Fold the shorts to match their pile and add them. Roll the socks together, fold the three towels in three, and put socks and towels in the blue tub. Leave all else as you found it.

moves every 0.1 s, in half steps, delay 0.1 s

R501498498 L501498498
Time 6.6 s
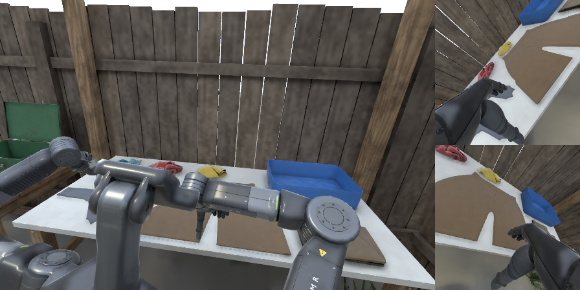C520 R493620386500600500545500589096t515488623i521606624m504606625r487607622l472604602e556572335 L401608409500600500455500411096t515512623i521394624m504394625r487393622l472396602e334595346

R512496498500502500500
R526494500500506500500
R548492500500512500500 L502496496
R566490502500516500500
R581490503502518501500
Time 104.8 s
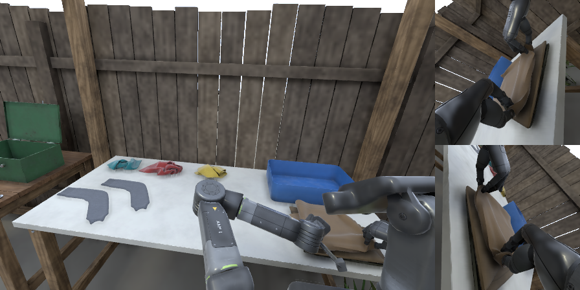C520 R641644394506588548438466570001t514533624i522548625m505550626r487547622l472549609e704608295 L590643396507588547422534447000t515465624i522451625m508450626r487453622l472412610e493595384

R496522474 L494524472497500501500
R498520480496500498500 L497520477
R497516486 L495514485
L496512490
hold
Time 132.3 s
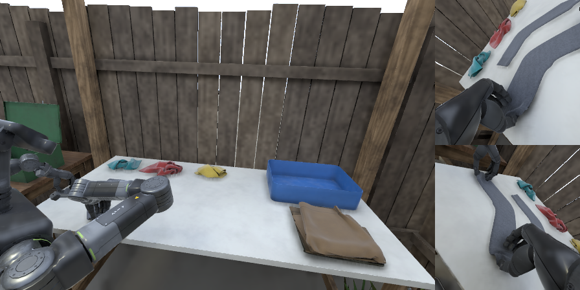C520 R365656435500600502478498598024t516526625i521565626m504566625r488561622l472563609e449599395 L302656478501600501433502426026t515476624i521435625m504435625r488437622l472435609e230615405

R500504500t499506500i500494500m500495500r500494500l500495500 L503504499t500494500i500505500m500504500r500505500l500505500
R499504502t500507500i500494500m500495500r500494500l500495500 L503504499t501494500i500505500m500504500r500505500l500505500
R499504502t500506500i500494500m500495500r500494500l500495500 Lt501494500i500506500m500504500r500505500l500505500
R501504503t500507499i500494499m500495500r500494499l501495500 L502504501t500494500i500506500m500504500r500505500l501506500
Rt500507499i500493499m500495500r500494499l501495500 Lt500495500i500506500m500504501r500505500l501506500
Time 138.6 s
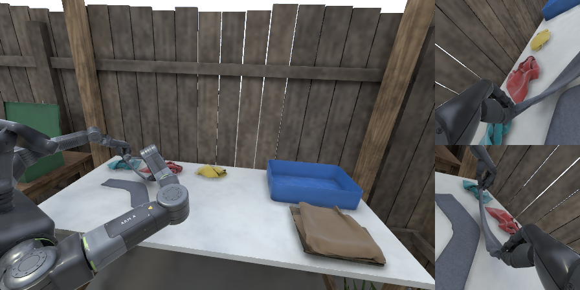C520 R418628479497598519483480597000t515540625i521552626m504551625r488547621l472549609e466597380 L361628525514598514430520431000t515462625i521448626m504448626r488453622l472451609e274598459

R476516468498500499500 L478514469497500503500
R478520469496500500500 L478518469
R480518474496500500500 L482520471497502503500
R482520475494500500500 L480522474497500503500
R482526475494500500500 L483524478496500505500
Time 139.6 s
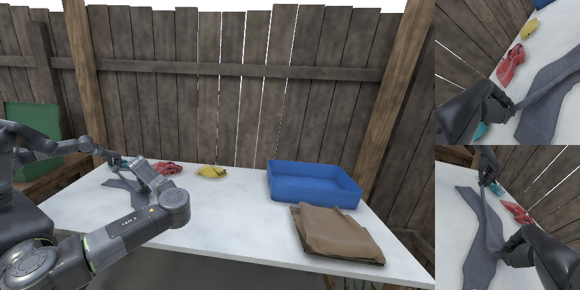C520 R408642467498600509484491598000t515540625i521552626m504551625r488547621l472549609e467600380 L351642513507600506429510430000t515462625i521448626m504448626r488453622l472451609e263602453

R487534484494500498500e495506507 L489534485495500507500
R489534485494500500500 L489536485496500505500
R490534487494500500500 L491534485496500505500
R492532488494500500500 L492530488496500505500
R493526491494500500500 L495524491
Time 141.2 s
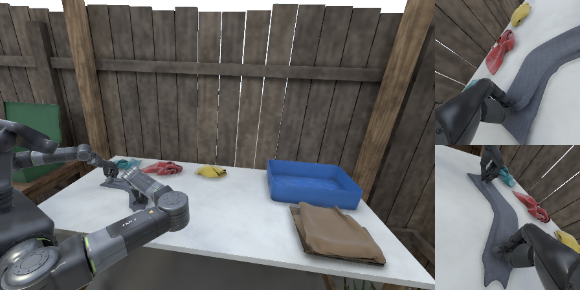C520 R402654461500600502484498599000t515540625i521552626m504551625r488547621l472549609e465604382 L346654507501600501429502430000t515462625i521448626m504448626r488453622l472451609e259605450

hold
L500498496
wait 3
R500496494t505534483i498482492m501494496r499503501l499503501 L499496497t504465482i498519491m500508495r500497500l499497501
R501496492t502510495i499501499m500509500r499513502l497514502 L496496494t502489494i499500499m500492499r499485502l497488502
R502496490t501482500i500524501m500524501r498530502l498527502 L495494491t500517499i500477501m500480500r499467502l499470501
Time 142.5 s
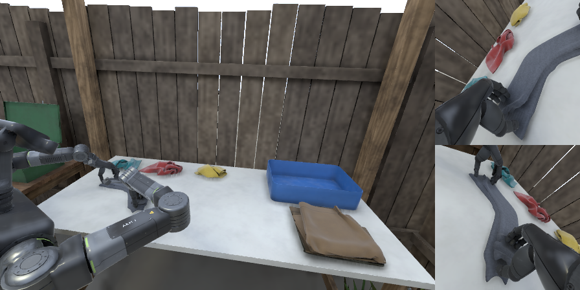C520 R402654458500600502484498599056t515511624i521583625m504582625r487579622l471581610e466604380 L344654505501600501429502430056t515490624i521418626m504421625r487417622l472417610e257605449

R502496490 L494496493t500499500
R502496490 L494496493
R502496490 L495496491
R502496490 L497494492
R501496492 L497494492
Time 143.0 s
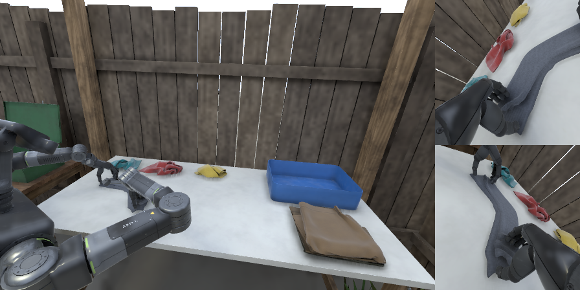C520 R402653456500600502484498599058t515510624i521583625m504583625r487583622l472586609e467604379 L342653504501600501429502430058t515489624i521417625m504417625r487417622l472415609e256605448

R501494492 L496494494
R501484492e502484496 L496484494
R501470492 L495472496
R501456492 L496458494
R501452492500498500500 L499454493500502500500
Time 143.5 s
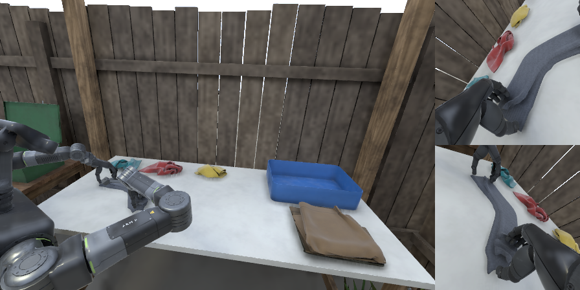C520 R403650455499600502484498599058t515510624i521583625m504583625r487583622l472586609e468601378 L341651503501600501429502430058t515489624i521417625m504417625r487417622l472415609e255605447

R506454492500496500500 L501454492500510500500
R512464492498492499500 L504462491500520500500
R521470491498490499500 L509470489500526500500
R530474491500490500500 L517472485502528501500
R542474487500490500500 L527474483501530503500
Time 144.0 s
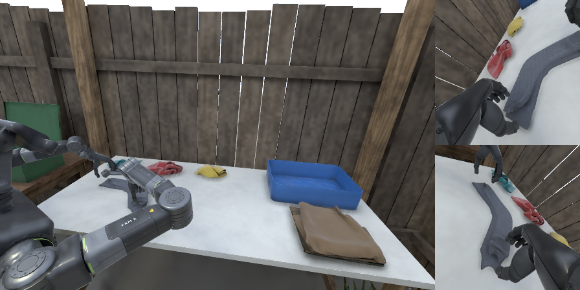C520 R405641453500600501479499598058t515510624i521583625m504583625r487583622l472586609e469597376 L342641501502600501421502438058t515489624i521417625m504417625r487417622l472415609e255604447

R549478486500490500500 L533474479499530502500e523486518
R560480486500490500500 L540476478499530502500e526484520
R567482485500490500500 L544480477500530500500e528486520
R578484485500490500500 L552484474500530500500
R584488485498490499500 L555488471500530500500
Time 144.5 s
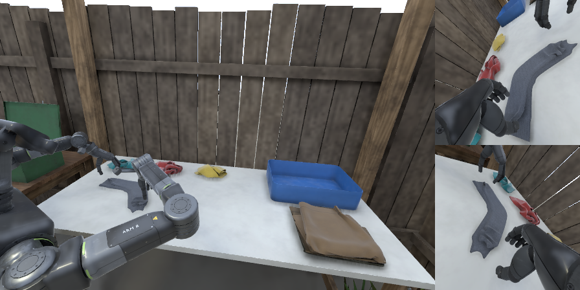C520 R420635450500600501470499595058t515510624i521583625m504583625r487583622l472586609e477598364 L352635496501600501407501463058t515489624i521417625m504417625r487417622l472415609e262600452

R587490484498490499500e522510457 L559490473499528502500
R584492485500490500500e519508460 L557492472500526500500
R573494487500492500500e514506467 L549494475500520500500
R554494490 L538494481500514500500
R529498493 L520496489500508500500
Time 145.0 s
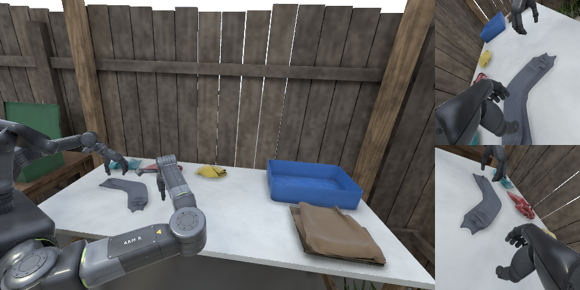C520 R438634447500600500462500593058t515510624i521583625m504583625r487583622l472586609e481600355 L364634490500600500401500483058t515489624i521417625m504417625r487417622l472415609e270599457

R510500496 L507498494
hold
hold
hold
R503498497500498500500 L510498491500506500500t500503500i500498500m500497500r500497500l500497500
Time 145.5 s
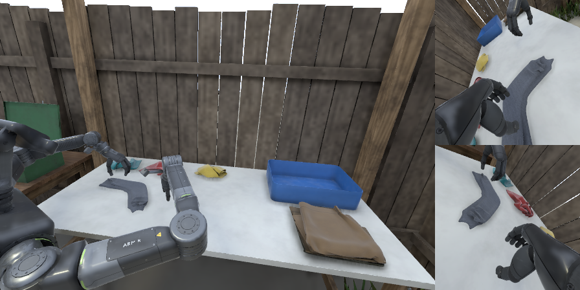C520 R442634447500600500462500593058t515510624i521583625m504583625r487583622l472586609e481600354 L367634489500600500401500487058t515489624i521417625m504417625r487417622l472415609e272599458

R510498496 L520498484500514500500t500507500i500494500m500493500r500493500l500494499
R518498492500498500500 L532498474500522500500
R521496491 L539498469500526500500
R524494490500498500500 L546498463500532500500m500499500
R526494489 L546500463500534500500l500499500e547494517
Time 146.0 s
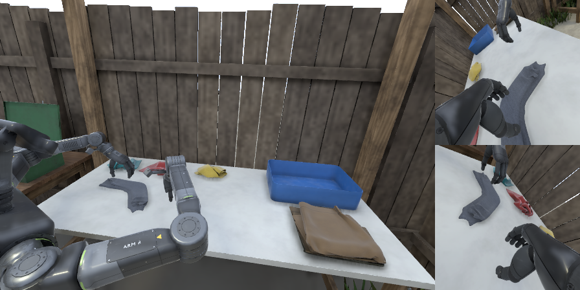C520 R446633446500600500461500592058t515510624i521583625m504583625r487583622l472586609e482601352 L374634484500600500400500503070t515496624i521411626m504410625r487410622l472409608e277599460

R528496490500498500500 L545500460500534500500
R526496489500498500500 L545500460500534500500
R526496489500498500500 L542502461500534500500
R526496489500498500500 L540504462500534500500
R526496489500496500500 L538502462500536500500
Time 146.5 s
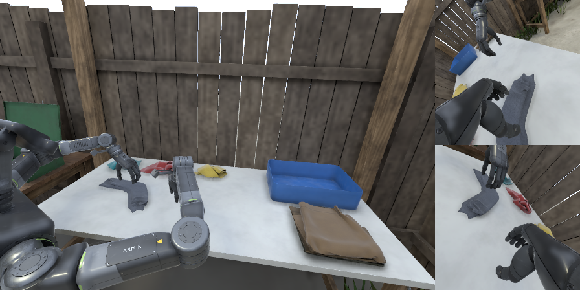C520 R453633443500600500459500591058t515510624i521583625m504583625r487583622l472586609e483602349 L385635475500600500405500532071t515496624i521411626m504410625r487410622l472408608e289599464

R525496491 L535502463500536500500
R525496491500498500500 L533504462500534500500
R526496489500498500500 L531504461500534500500e547504507
R526494489 L531508461500534500500e548504505
R527494492500498500500 L530508460500534500500e550504504
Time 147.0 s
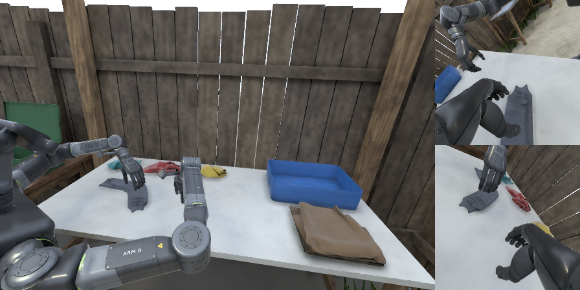C520 R459633441500600500457500590058t515510624i521583625m504583625r487583622l472586609e484603347 L394636466500600500420500560071t515496624i521411626m504410625r487410622l472408608e301600467

R525494491 L528514458500536500500e551508502
R524496488500498500500 L527520455500536500500e554510501
R525496491501498498500 L526526459502534501500
R525496491501496498500 L522528464502534501500
R524496490 L513532473500532500500
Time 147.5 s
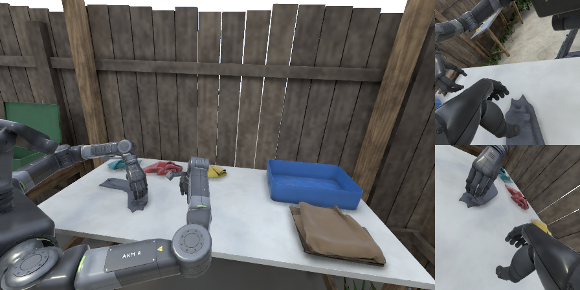C520 R467632439500600500455500589058t515510624i521583625m504583625r487583622l472586609e484603344 L402642455499600501444498583071t515496624i521411626m504410625r487410622l472408608e316603467

R521494491500498500500 L507532483500526500500
R518496494 L500532494500516500500
R510496496 L499528497
R503496497 L497518501
hold
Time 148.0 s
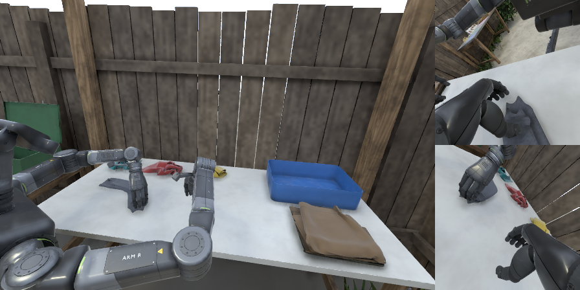C520 R471632438500600500454500589058t515510624i521583625m504583625r487583622l472586609e485603343 L403650453499600501456499590071t515496624i521411626m504410625r487410622l472408608e320607467

L498498499
R498498499
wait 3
R494498500 L494498500
hold
hold
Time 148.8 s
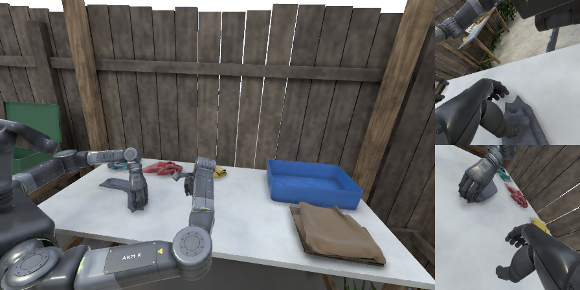C520 R471631438500600500454500589058t515510624i521583625m504583625r487583622l472586609e485603343 L403650453499600501455499589071t515496624i521411626m504410625r487410622l472408608e319607467

hold
L498502499
L498506499
L496512498
L494516498
L494520498
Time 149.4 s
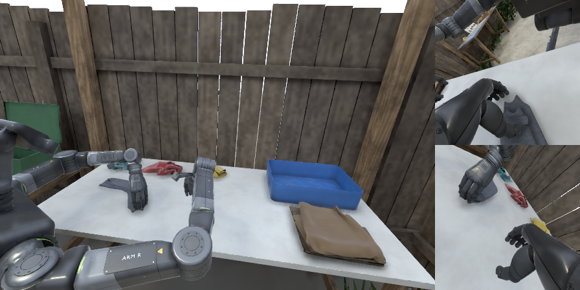C520 R471632438500600500454500589058t515510624i521583625m504583625r487583622l472586609e485603343 L403652453499600501455499589071t515496624i521411626m504410625r487410622l472408608e319609467

L496518498e500504500
L497514497
L497508497
L496504498
hold
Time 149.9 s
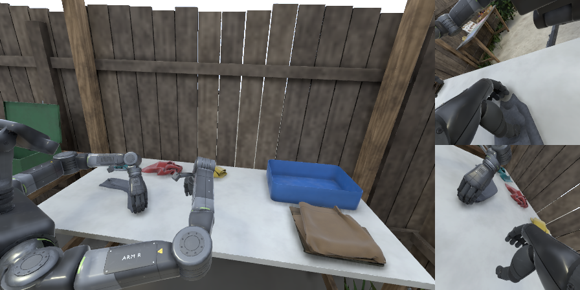C520 R471631438500600500454500589058t515510624i521583625m504583625r487583622l472586609e485603343 L402656452499600501455499589072t514497624i521411626m504410625r487410622l472408608e318609467

Lt501499500
hold
Lt501499500
L497502501t501494500i500504500m500505500r500504500l500504501
L497502503
L494502504t500494500i500504500m500505500r500504500l500506501
L494502504t500494500i500505500m500505500r500505500l500505500
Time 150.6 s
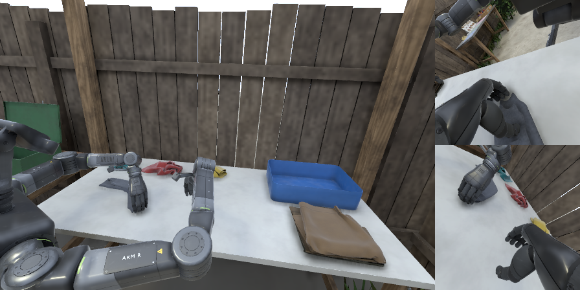C520 R471632438500600500454500589058t515510624i521583625m504583625r487583622l472586609e485604343 L402656453499600502455498589065t515494624i521414625m504414625r487413622l472412609e318609467

L494502504t500494500m500505500r500505500l500504500
L496502505500500500500t501494500i500505500m500505500r500505500l500504500
L496502505t501494500i500505500m500505500r500505500l500504500
L496502505t501494501i500505500m500505500r500505500l500504500
L496502505i500505500m500505500r500505500l500504500
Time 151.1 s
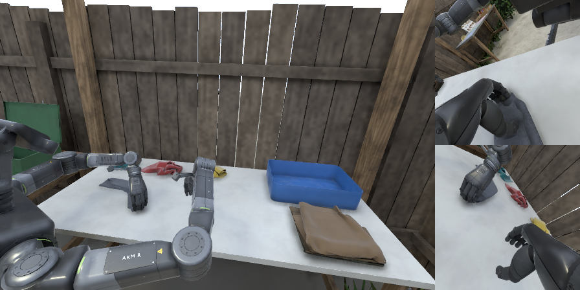C520 R471632438500600500454500589058t515510624i521583625m504583625r487583622l472586609e485604343 L401656454499600502455498589051t515488624i521422626m504423625r488421622l472420609e318609467

L494502504500500500500t500495500i500505500m500505500r500505500l500504500
L493502506t500495500i500505500m500505500r500506500l500504500
L493502506t500495500i500505500m500505500r500506500l500504500
L495502507502500501500t501495500i500505500m500505500r500506500l500504500
L496502505t501495500i500506500m500505500r500506500l500504500
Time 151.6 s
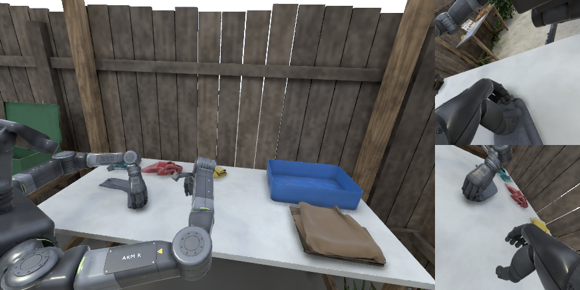C520 R471632438500600500454500589058t515510624i521583625m504583625r487583622l472586609e485604343 L400656456499600503455497589037t515482624i521430626m504430625r488430622l472426609e317609467

L496502505502500501500t500495500i500506500m500505500r500506500l500505500
L494502504501500503500t500495500i500506500m500505500r500506500l500505500
L493502506503500503500t500495500i500506500m500505500r500506500l500505500
L494502504t500495500i500506500m500505500r500506500l500506500
L496502505504500502500t500495500i500506500m500505500r500506500l500506500
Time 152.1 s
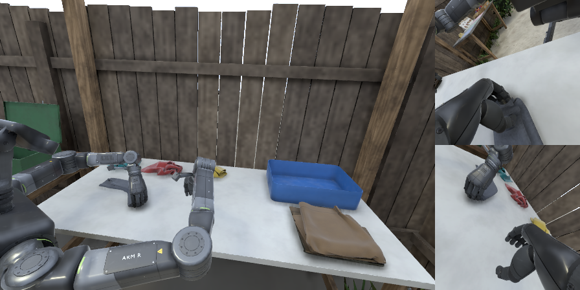C520 R471632438500600500454500589058t515510624i521583625m504583625r487583622l472586609e485604343 L400656457497600505455494589024t515476624i521437626m504437625r488438622l472433609e318609467

L493502506504500502500t500495500i500506500m500505500r500506500l500506500
L493502506506500502500t500494500i500506500m500505500r500506499l501506500
L493502506506500502500t500494500i500507500m500505500r500506499l501506500
L496502505507500503500t501494500i500507500m500505500r500506500l500506500
L496502505507500503500t501494500i500507499m500505500l500506500
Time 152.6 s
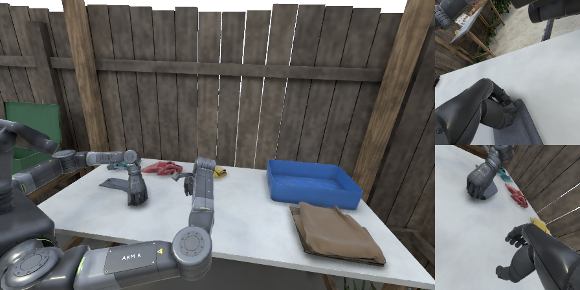C520 R471631438500600500454500589058t515510624i521583625m504583625r487583622l472586609e485604343 L399656459495599510456489589007t515469625i521447626m504446626r487448622l472444610e318607467

L496502505507500503500t500493500i500507498m500505500r500505500l500506500
L496502505509500504500t500493499m500506499l500506500
Lt501495499i500503499m500502499
L496502500503500503500t502481494i499511496m500505497
Lt504468487i498518492m500508495
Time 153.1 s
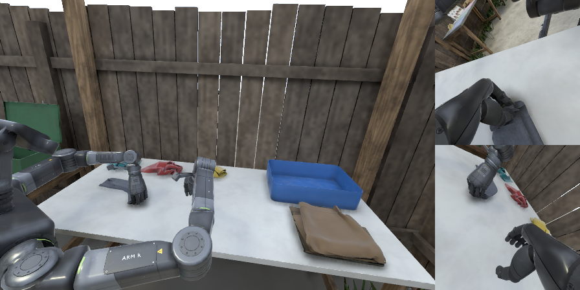C520 R471631438500600500454500589058t515510624i521583625m504583625r487583622l472586609e485604343 L399656460493599515456483588003t515467625i522450626m504449626r487453622l472451610e318606467

Lt505459480i497522489m501511494
Lt505460480
hold
hold
L497494501498500499500
L495488502496500498500
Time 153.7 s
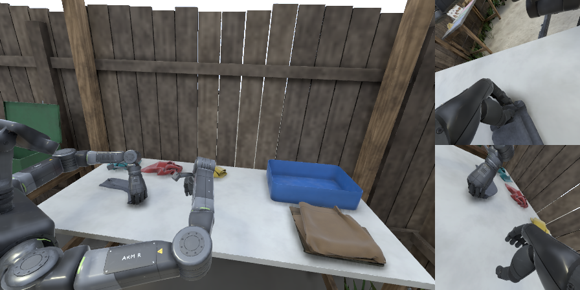C520 R471631438500600500454500589058t515510624i521583625m504583625r487583622l472586609e485604343 L398656460492599515456483588001t515465625i521449626m506449626r487453622l472451610e318606467

L494478504495500496500
L492472508493500495500
L493468512490500494500e496492500
L492472514487500495500
L488472519482500492500
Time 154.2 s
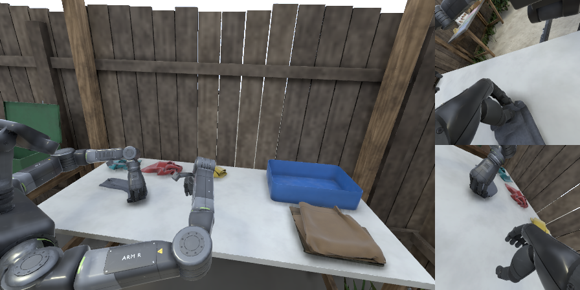C520 R471631438500600500454500589058t515510624i521583625m504583625r487583622l472586609e485603343 L397650462496600509455490589001t515465625i521449626m506449626r487453622l472451610e316605467

L486474522477500488500
L482476527473500487500
L481480529473500487500
L482488532473500487500i497524488m499512494
L482496532473500487500
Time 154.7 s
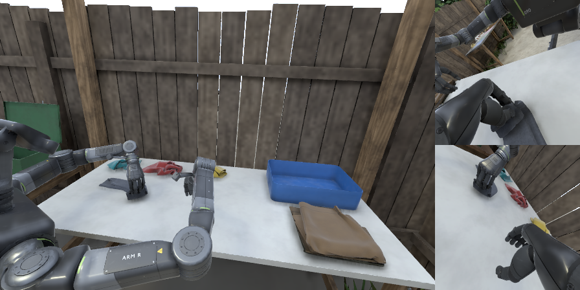C520 R471631438500600500454500589058t515510624i521583625m504583625r487583622l472586609e485603343 L395645467505599490456511589001t515464625i521448626m506449626r487453622l472451610e314608467

L482504534473500487500
L480508533471500486500
L481512529471500486500
L486514524473500487500
L490520520477500488500
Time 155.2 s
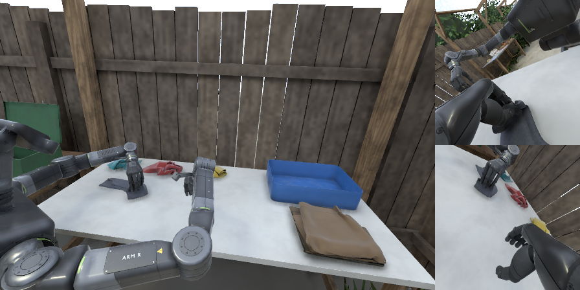C520 R471631438500600500454500589058t515510624i521583625m504583625r487583622l472586609e485603343 L391646474517593466458538583000t515463624i522447626m501450626r487453622l472451610e315616467

L489524515479500489500
L492522510484500491500
L493518506488500493500
hold
L498502499
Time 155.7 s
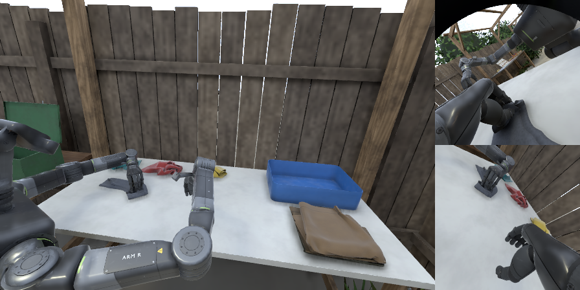C520 R471631438500600500454500589058t515510624i521583625m504583625r487583622l472586609e485603343 L389651478525584451463555575000t515463624i522447626m501450626r487453622l472451610e320622466

hold
hold
hold
L499494497506500502500t504468485i497521491m503507496r500497501l499497500
L498490499510500506500t501490496i499502498m502494499r499485502l497486502e496480505
Re499492502 L498486499518500510500t499517501i499480501m502472502r499468502l498472501
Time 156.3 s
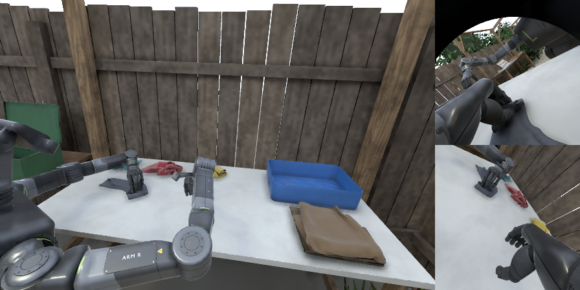C520 R471632438500600500454500589058t515510624i521583625m504583625r487583622l472586609e485604343 L389651478524584452462554576000t516463624i522447626m502449626r487451622l472450610e319621466

L498484499525500513500t499526500i500473499m501474500r499470499l501471500
L500480496529500514500t500530500i499475498m501480499r501481498
L499480493531500515500t500516499i499486498m501490498r501492498l502490498
L501478492532500516500t500505499i499495499m500495499l501495499
L502476490532500516500t500499500i500499500l501497499
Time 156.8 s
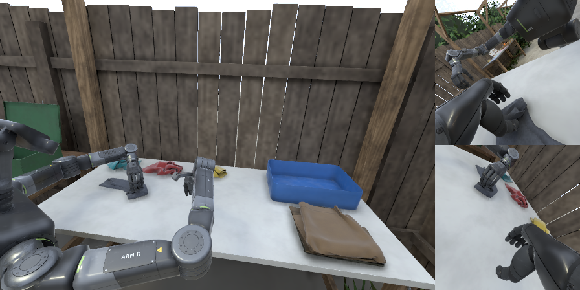C520 R471631438500600500454500589058t515510624i521583625m504583625r487583622l472586609e485602343 L389648478515594470458534584054t515489624i521419625m504421625r487419622l472419610e316614467

L505478487532500516500
L504482486532500516500
L504486484532500516500
L507490483531500515500e503464497
L509492478531500515500
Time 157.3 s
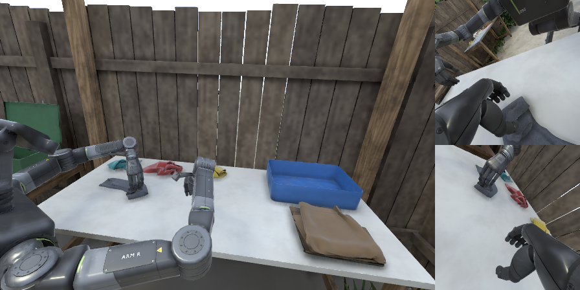C520 R471631438500600500454500589058t515510624i521583625m504583625r487583622l472586609e485602343 L390644476499600501455499589055t515488624i521418625m504418625r487418622l472416609e314604467

L512492472532500516500
L513494469532500516500
L513496469531500515500
L512498472531500515500
L508500480531500515500
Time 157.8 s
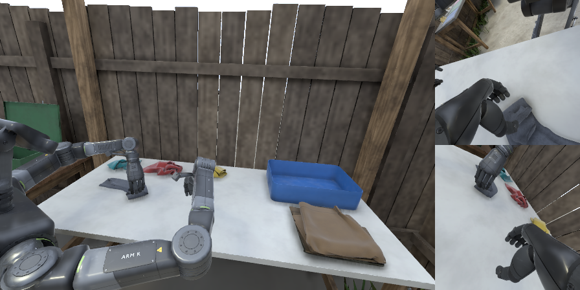C520 R471632438500600500454500589058t515510624i521583625m504583625r487583622l472586609e485602343 L393643471487596525457471586055t515488624i521418625m504418625r487418622l472416609e317597466

L504504484531500515500
L501510492527500513500e525478493
L500514496521500511500
L499512497517500507500
L499506497509500504500
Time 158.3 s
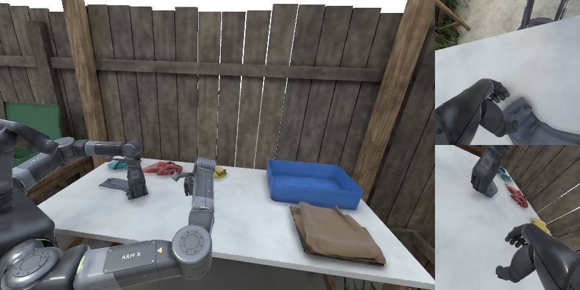C520 R471632438500600500454500589058t515510624i521583625m504583625r487583622l472586609e485603343 L394645469476585548462447576055t515488624i521418625m504418625r487418622l472416609e323591465

L496502498
hold
hold
hold
L498500499
L496506500
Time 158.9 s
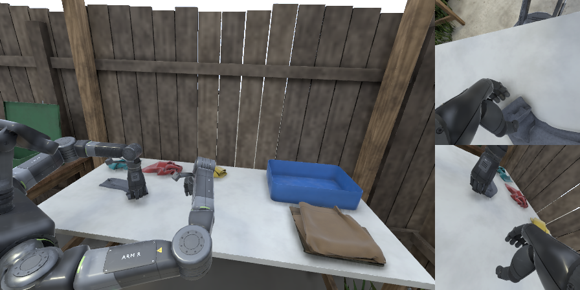C520 R471631438500600500454500589058t515510624i521583625m504583625r487583622l472586609e485602343 L394646469474582551463443573055t515488624i521418625m504418625r487418622l472416609e324591464

L495512502
L492516503
L492516503
L492516503
L494514504
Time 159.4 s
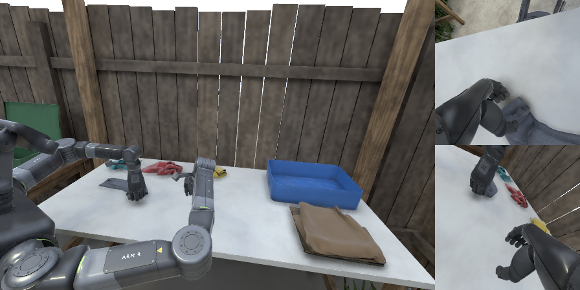C520 R471632438500600500454500589058t515510624i521583625m504583625r487583622l472586609e485602343 L393650470474582551463443573055t515488624i521418625m504418625r487418622l472416609e323593465

L495510502
hold
hold
hold
L497500501t500494500i500505500m500505500r500505500l500505500
L497502503
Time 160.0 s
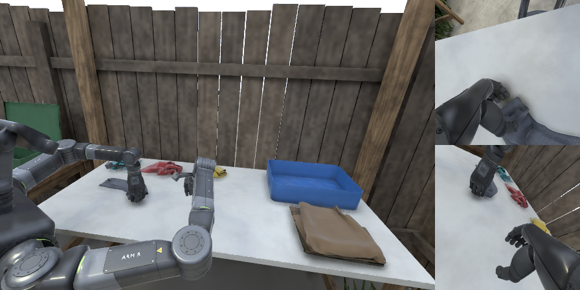C520 R471631438500600500454500589058t515510624i521583625m504583625r487583622l472586609e485602343 L392652470474582551463443573053t515487624i521419625m504419625r487419622l472417609e322594465

L497502503i500505500m500505500r500505500l500505500
L495502502t500496500i500505500m500505500r500505500l500505500
L495502502t500497500i500504500m500505500r500505500l500505500
L495502502t500497500i500504500m500505500r500505500l500505500
L497502503t500496500i500504500m500505500r500505500l500505500
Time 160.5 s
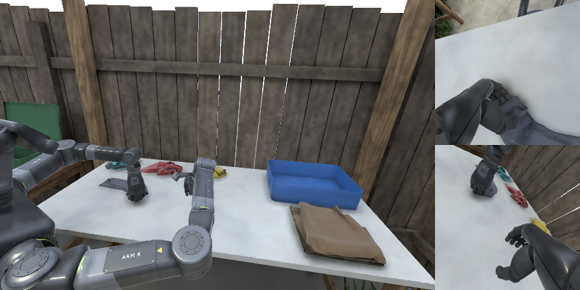C520 R471631438500600500454500589058t515510624i521583625m504583625r487583622l472586609e485602343 L392653471474582551463443573038t515481624i521427625m504427625r487427622l472425609e322595466

L497502503i500504500m500505500r500505500l500505500
L497502503t500496500i500504500m500505500r500505500l500505500
L495500502t500496500i500504500m500505500r500505500l500505500
L495500502t500496500i500504500m500505500r500505500l500505500
L497502503t500496500i500504500m500505500r500505500l500505500
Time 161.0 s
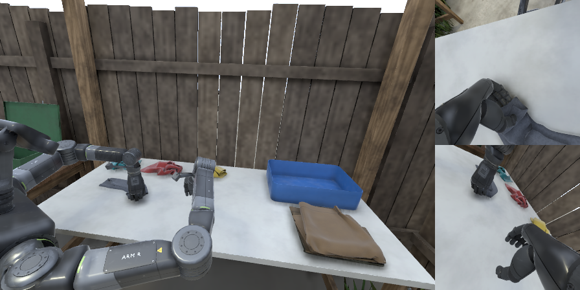C520 R471632438500600500454500589058t515510624i521583625m504583625r487583622l472586609e485602343 L391653472474582551463443573026t515475624i521434625m504435625r487435622l472433609e321595466

L497502503t500496500i500504500m500505500r500505500l500505500
L497502503t500496500i500504500m500505500r500505500l500505500
L495502502t500496500i500504500m500505500r500505500l500505500
L495502502t500496500i500504500m500505500r500505500l501505500
L495502502t500495500i500505500m500505500r500505500l501505500
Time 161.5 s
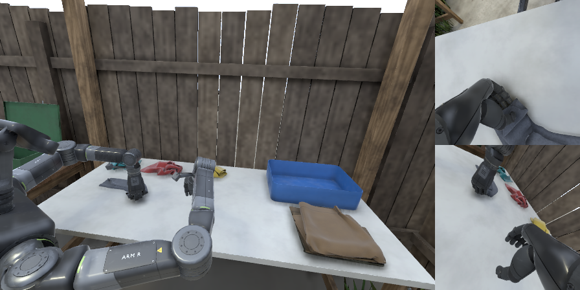C520 R471632438500600500454500589058t515510624i521583625m504583625r487583622l472586609e485602343 L391654473474582551463443573015t516470624i521439625m504442625r487442622l472440609e321596466

L497500503t499495500i500505500m500505500r500506500l500505500
L497502503t499495500i500505500m500505500r500506500l500505500
L497502503t500494500i500505500m500506500r500506500l500505500
Lt500493500i500506500m500506500r500505500l500505500
Lt500492499i500506499m500506499
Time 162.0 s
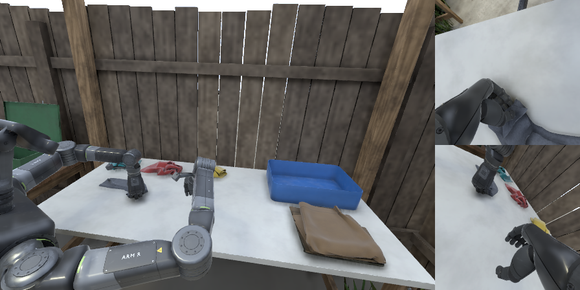C520 R471631438500600500454500589058t515510624i521583625m504583625r487583622l472586609e485602343 L390655474474582551463443573004t515467626i521446626m504449627r487451622l472449609e320597466

Lt500496499i500507499
Lt501489498i500505499
Lt501482495i499507498m501506497
Lt502476492i499510496m501507496
Lt502474491i499512495m501509496
hold
